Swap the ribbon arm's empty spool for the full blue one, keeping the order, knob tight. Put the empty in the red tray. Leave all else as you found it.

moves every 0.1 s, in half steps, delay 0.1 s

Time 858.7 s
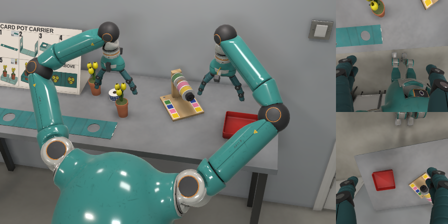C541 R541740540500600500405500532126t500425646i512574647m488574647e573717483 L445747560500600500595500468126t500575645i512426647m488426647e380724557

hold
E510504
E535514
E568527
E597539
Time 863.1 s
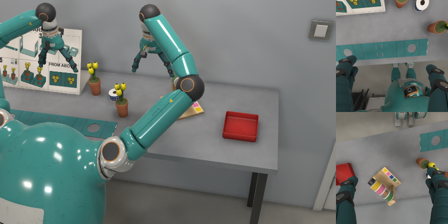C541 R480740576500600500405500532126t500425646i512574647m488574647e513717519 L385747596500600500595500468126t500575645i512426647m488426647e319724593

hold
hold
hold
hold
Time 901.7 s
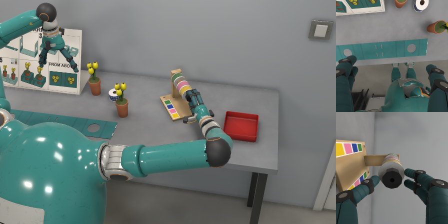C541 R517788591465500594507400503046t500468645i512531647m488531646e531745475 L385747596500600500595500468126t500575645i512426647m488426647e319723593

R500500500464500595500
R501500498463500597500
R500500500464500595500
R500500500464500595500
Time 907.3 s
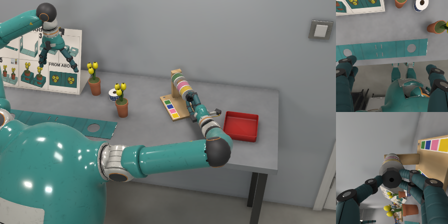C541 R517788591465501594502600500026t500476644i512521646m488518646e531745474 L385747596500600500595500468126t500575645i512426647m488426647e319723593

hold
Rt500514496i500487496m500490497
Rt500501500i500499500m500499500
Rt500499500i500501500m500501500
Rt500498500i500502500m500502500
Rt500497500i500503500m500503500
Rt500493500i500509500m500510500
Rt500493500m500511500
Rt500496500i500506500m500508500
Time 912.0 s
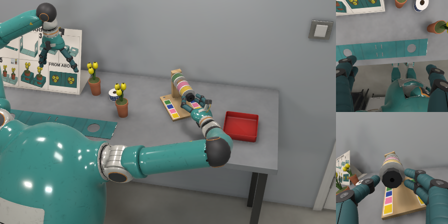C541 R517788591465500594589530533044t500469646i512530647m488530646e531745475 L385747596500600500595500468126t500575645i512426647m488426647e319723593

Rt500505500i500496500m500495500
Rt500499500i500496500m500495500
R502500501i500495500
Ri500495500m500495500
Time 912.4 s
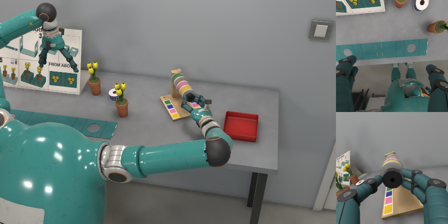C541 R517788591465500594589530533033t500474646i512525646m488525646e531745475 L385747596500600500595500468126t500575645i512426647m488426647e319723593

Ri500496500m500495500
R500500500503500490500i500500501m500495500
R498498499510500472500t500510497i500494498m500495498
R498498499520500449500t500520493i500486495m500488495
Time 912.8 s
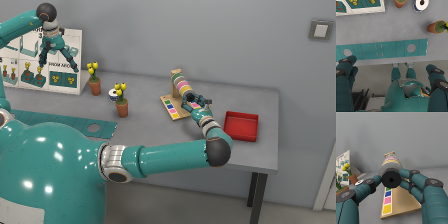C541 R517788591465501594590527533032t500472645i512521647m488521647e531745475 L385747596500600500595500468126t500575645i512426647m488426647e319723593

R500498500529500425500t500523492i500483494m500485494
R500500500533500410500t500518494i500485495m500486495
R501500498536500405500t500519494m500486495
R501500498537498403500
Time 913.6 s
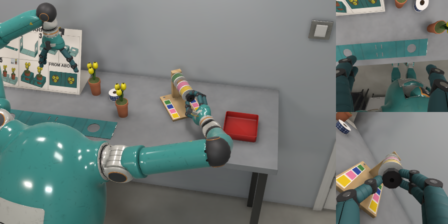C541 R517788591465500594546413517028t500475645i512520646m488520646e531745475 L385747596500600500595500468126t500575645i512426647m488426647e319723593

R500500497537500403500
R500500497536500405500
R500500497534500403500
R500500497534500403500
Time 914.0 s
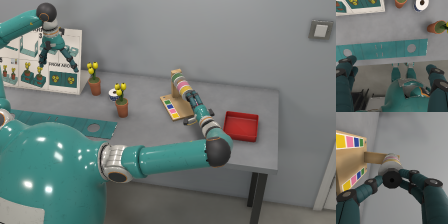C541 R517788591465500594476403491027t500475645i512520646m488520646e531745475 L385747596500600500595500468126t500575645i512426647m488426647e319723593

R500500497536500405500
R500500497536500405500
R500500497534500403500
R500500497535500402500
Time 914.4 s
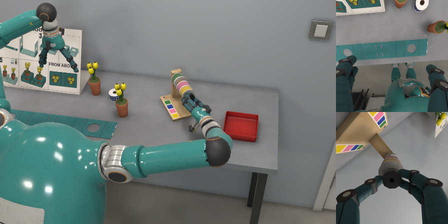C541 R517787591465500594420448470027t500475645i512520646m488520646e531745475 L385747596500600500595500468126t500575645i512426647m488426647e319723593

R500500497537500403500
R500500497536500405500
R501500496536500405500
R503502497535500402500
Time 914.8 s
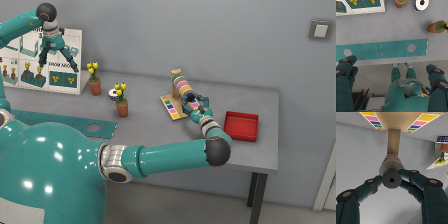C541 R517787590465500594409523466027t500475645i512520646m488520646e531745475 L385747596500600500595500468126t500575645i512426647m488426647e319723593

R503502497537500403500
R503502497536500405500
R503500497536500405500
R503500497531500414500
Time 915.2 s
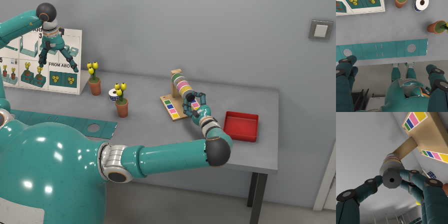C541 R517788590465500594450585481027t500475645i512520646m488520646e531745475 L385747596500600500595500468126t500575645i512426647m488426647e319723593

R503500497525500432500
R503500497517500454500
R503500497508500478500
hold
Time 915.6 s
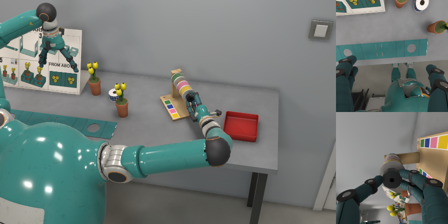C541 R517788590465500594496600498027t500475645i512520646m488520646e531745475 L385747596500600500595500468126t500575645i512426647m488426647e319723593

hold
hold
R502500494
R503500487500500503500
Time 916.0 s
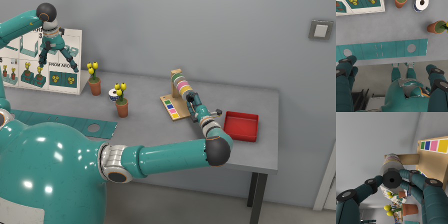C541 R517788590465501594502600500027t500475645i512520646m488520646e531744474 L385747596500600500595500468126t500575645i512426647m488426647e319723593

R504500485
R504500485
R504500485500500503500
R504500483499500502500e495490493
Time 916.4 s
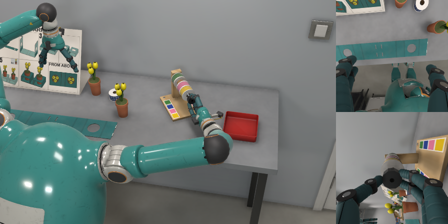C541 R518788587465500594501600500027t500475645i512520646m488520646e530741474 L385747596500600500595500468126t500575645i512426647m488426647e319723593

R500500482493500499500
R495500481490500497500
R492502472481500492500
R489502467474500491500
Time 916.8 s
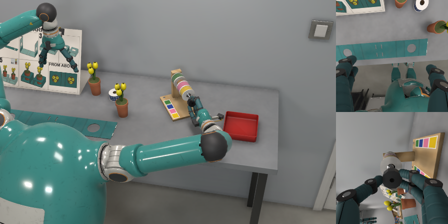C541 R518788582465506594502600494027t500475645i512520646m488520646e528737472 L385747596500600500595500468126t500575645i512426647m488426647e319724593

R487500468472500490500
R486502476471498488500
R487502481471498488500
R483502483471500488500
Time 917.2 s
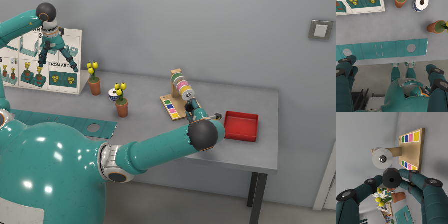C541 R515789576466529590510596473027t500475645i512520646m488520646e520723471 L385747596500600500595500468126t500575645i512426647m488426647e319724593

R480500486472500490500
R479500488471500491500e460452511
R475502489471500491500e460456513
R474502491471498488500e456458518
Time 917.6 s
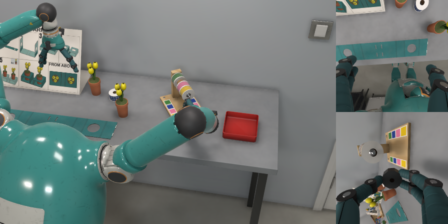C541 R511790573470550581517587453027t500475645i512520646m488520646e511711473 L385746596500600500595500468126t500575645i512426647m488426647e319723593

R471504494471498488500e461464519
R470504496469500490500e475478508
R470506496471500491500e488490498
R471506497472500490500e493496502
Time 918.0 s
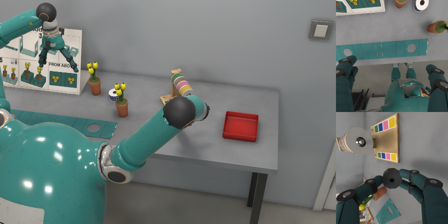C541 R505791571474569567524572435027t500475645i512520646m488520646e503704476 L385747596500600500595500468126t500575645i512426647m488426647e319723593

R471506497471500488500e496496507
R471508497471500488500e500498516
R470510498472500490500e501498524
R470512498471500488500m500479492e500498531
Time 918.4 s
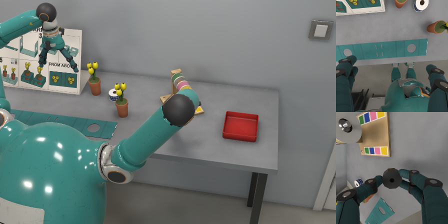C541 R498793570480584551530555422027t500475645i512520646m488520646e503704477 L385747596500600500595500468126t500575645i512426647m488426647e319723593

R471512497471502488500e499500536
R471514497469502490500e501502540
R471514497471500491500e502504544
R471518497472500490500e504508548
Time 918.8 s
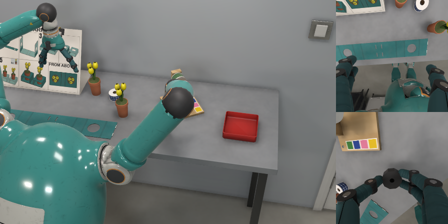C541 R493796569487593533533536413027t500475645i512520646m488520646e502703485 L385747596500600500595500468126t500575645i512426647m488426647e319724593

R469526497472500490500e507514558
R464536496472500490500e510522566
R469544497472500490500e515532570
R476550498474500491500e518542569
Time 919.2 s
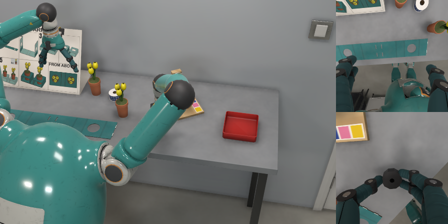C541 R485803568496599510535511407027t500475645i512520646m488520646e504706497 L385746596500600500595500468126t500575645i512426647m488426647e319723593

R487542500484500494500e516534547
R496530499
R498516499
hold
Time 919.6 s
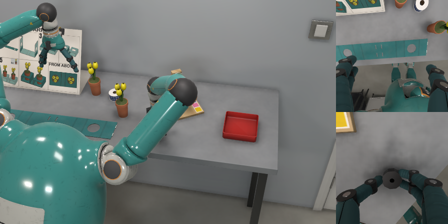C541 R483811567500600500535500406027t500475645i512520646m488520646e506713508 L385747596500600500595500468126t500575645i512426647m488426647e319723593

R500500500
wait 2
R500502500e508508499
R500504500
R500504500e510512501
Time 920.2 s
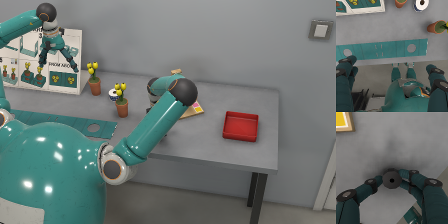C541 R483811567500600500535500406027t500475645i512520646m488520646e507713508 L385747596500600500595500468126t500575645i512426647m488426647e319723593

R500504500
R502506501e510514501
hold
R500504500e510512501
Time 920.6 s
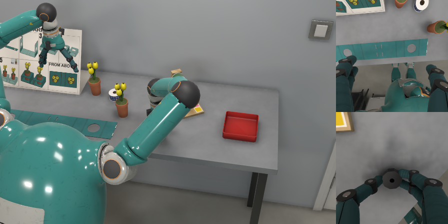C541 R483813567499600500535500406027t500475645i512520646m488520646e509716508 L385747596500600500595500468126t500575645i512426647m488426647e319724593

hold
R500504500e510512501
R500504500
R502504501e510512501
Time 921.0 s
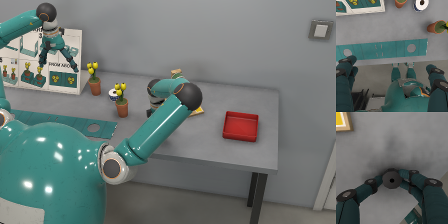C541 R483813567499600500535500406027t500475645i512520646m488520646e511718509 L385747596500600500595500468126t500575645i512426647m488426647e319724593

hold
R500504500e510512501
R500500500e500500500
Rt500525490m500478491
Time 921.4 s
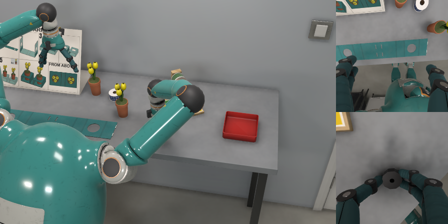C541 R483814568500600500535500406027t500475645i512520646m488520646e513720509 L385747596500600500595500468126t500575645i512426647m488426647e319723593

hold
hold
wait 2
Rt500516495i500488496m500487495
Rt500503499i500498499m500498499
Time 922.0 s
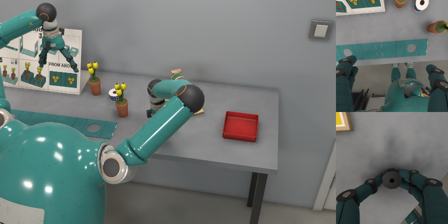C541 R483814568499600500535500406027t500475645i512519646m488520646e512719509 L385747596500600500595500468126t500575645i512426647m488426647e319723593

Rt500499500i500501500m500501500
Rt500498500i500502500m500502500
Rt500497500i500503500m500503500
Rt500494500i500509500m500508500
Rt500484500i500518500m500518500
